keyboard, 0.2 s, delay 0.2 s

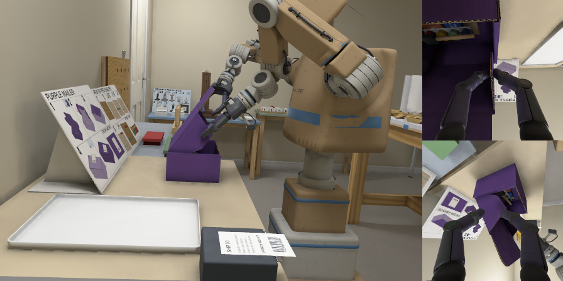R 1 155 1367, -38 74 -55, 86 7 -50, 27, tips 0 -22 146, 0 22 146. L -9 193 1087, -73 68 -4, 5 0 -100, 0, tips 0 6 145, 0 -7 146. Base. Camera 346, 1 19 98, 100 -6 0

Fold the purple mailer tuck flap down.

R> d2 r16 s7 k2 q6 j5
